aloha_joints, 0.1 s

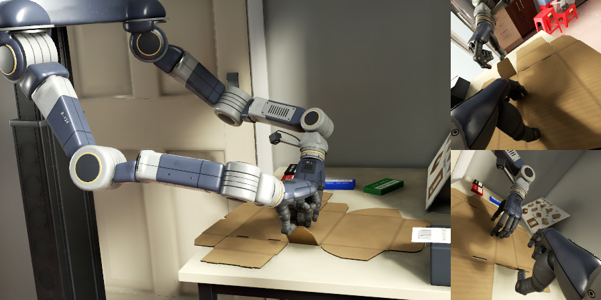R joints 5 44 -24 40 81 -65 -86, 601 14 64, 11 43 -89, 21 87 45, 33, tips 15 14 109, 16 82 112, 6 44 74, -10 40 66, -22 39 59. L joints 39 50 -70 56 84 -71 -70, 526 165 16, -9 -3 -100, -25 97 -1, 75, tips 15 0 124, 21 -91 126, 4 -88 123, -12 -93 122, -27 -92 108. Torso joints 588. Base. Camera 1125 -1115 498, -52 83 -21, 85 51 -7
[0.685, 0.867, -1.219, 0.981, 1.459, -1.242, -1.224, 0.78, 0.015, 0.000, 0.124, 0.021, -0.091, 0.126, 0.004, -0.088, 0.123, -0.012, -0.093, 0.122, -0.027, -0.092, 0.108, 0.092, 0.770, -0.424, 0.705, 1.415, -1.129, -1.508, 0.35, 0.015, 0.014, 0.109, 0.016, 0.082, 0.112, 0.006, 0.044, 0.074, -0.010, 0.040, 0.066, -0.022, 0.039, 0.059, 0.588, 0.000, 0.000, 0.000]

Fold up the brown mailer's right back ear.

[0.673, 0.862, -1.221, 0.955, 1.459, -1.240, -1.234, 0.76, 0.015, -0.003, 0.124, 0.021, -0.091, 0.126, 0.004, -0.092, 0.125, -0.012, -0.092, 0.122, -0.027, -0.093, 0.108, 0.052, 0.748, -0.427, 0.759, 1.395, -1.065, -1.430, 0.33, 0.018, 0.015, 0.110, 0.016, 0.082, 0.112, 0.006, 0.044, 0.074, -0.010, 0.040, 0.067, -0.021, 0.039, 0.059, 0.587, 0.000, 0.000, 0.001]
